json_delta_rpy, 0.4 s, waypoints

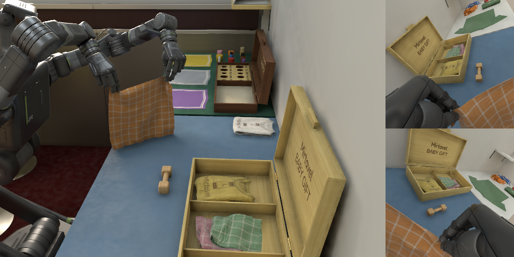R 411 18 1061, 21 5 -98, 59 -80 9, 0, tips 17 41 125, 24 48 125, 6 43 123, -10 43 56, -22 42 51. L 586 139 1061, -11 -18 -98, -55 83 -9, 0, tips 17 -42 125, 25 -49 125, 6 -43 124, -10 -43 56, -22 -42 51. Base. Camera 796 -1199 1561, -8 88 -47, 100 8 -1

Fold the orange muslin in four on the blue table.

{"right": {"position": {"x": 18.0, "y": -27.9, "z": -15.9}, "rotation": {"roll": 1.8, "pitch": 1.1, "yaw": 0.0}, "thumb": {"thumb_x": 2.8, "thumb_y": 33.0, "thumb_z": -17.1}, "index": {"index_x": -6.2, "index_y": -15.7, "index_z": -7.9}, "middle": {"middle_x": -2.1, "middle_y": -12.0, "middle_z": -8.2}, "ring": {"ring_x": 0.1, "ring_y": -0.4, "ring_z": 0.1}, "little": {"little_x": 0.7, "little_y": -0.9, "little_z": 0.8}}, "left": {"position": {"x": 19.4, "y": -27.3, "z": -16.0}, "rotation": {"roll": 1.7, "pitch": 0.9, "yaw": 0.0}, "thumb": {"thumb_x": 2.3, "thumb_y": -33.0, "thumb_z": -17.6}, "index": {"index_x": -7.5, "index_y": 16.5, "index_z": -7.8}, "middle": {"middle_x": -1.9, "middle_y": 11.7, "middle_z": -8.5}, "ring": {"ring_x": -0.3, "ring_y": 0.1, "ring_z": 0.0}, "little": {"little_x": 0.7, "little_y": 0.9, "little_z": 0.8}}, "base": {"forward": 0.0, "left": 0.1, "turn_left": 0.0}}
